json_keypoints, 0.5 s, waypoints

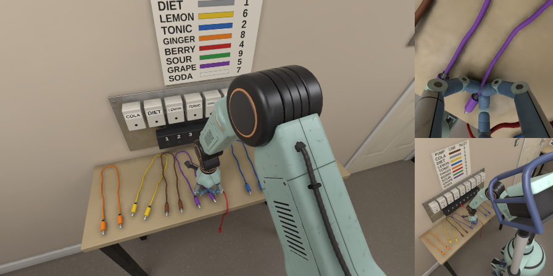R 448 68 819, -1 0 -100, 25 -97 0, 1, tips 0 -14 131, 2 2 131, -8 5 130. Base. Camera 52 187 1515, 69 -20 -69, -28 -96 0
{"arm": {"points": [448.7, 68.5, 939.4, 445.2, 78.6, 819.4, 450.6, 57.9, 819.4], "thumb": [0.0, -13.7, 131.4], "index": [2.3, 1.8, 131.0], "middle": [-8.0, 5.1, 130.0]}, "base": [0.0, 0.0, 0.000]}

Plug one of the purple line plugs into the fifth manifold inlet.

{"arm": {"points": [448.6, 68.6, 969.4, 445.3, 78.0, 849.4, 450.3, 58.7, 849.4], "thumb": [0.0, -4.4, 126.3], "index": [-9.7, -5.2, 121.9], "middle": [0.3, 0.0, 123.2]}, "base": [-0.1, -0.3, 0.000]}
